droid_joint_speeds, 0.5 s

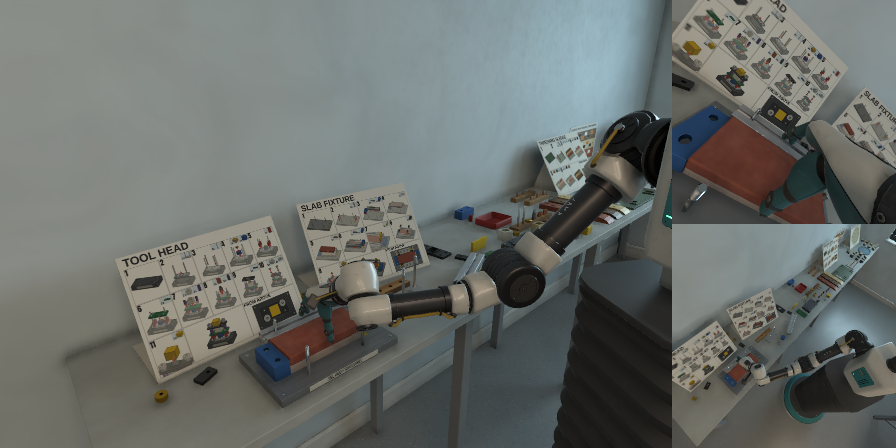R joints 35 2 52 -45 -65 71, 615 -360 83, 11 -19 -98, 49 -85 22, 95, tips 16 -7 125, 24 102 126, 7 102 125, -10 41 64, -22 40 58. Torso joints 462. Base. Camera 662 529 664, -11 -93 -35, -99 13 -4

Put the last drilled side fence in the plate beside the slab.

[0.05, 0.01, 0.21, 0.20, -0.23, -0.23, 0.01, -0.002, -0.025, -0.007, 0.000, 0.000, 0.000, 0.000, 0.000, 0.000, 0.000, 0.000, 0.005, 0.000, 0.000, 0.000, 0.000, 0.000, 0.000, 0.000]
